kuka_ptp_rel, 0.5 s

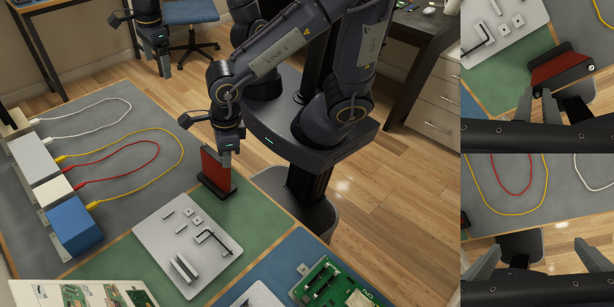R joints -3 9 10 103 -22 74 21, 394 -207 237, 0 0 -100, 0 -100 0, 110. L joints -34 22 -19 113 -15 52 0, 391 134 137, 0 0 -100, -42 -91 0, 14. Torso joints 502. Base. Camera 671 565 699, -39 -57 -72, -82 57 -1

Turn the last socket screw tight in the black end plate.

R: PTP_REL {A1 -0.02, A2 -0.02, A3 0.02, A4 -0.08, A5 0.01, A6 0.11, A7 0.00}
L: PTP_REL {A1 -12.10, A2 2.58, A3 -15.29, A4 -0.08, A5 8.15, A6 -0.91, A7 56.21}
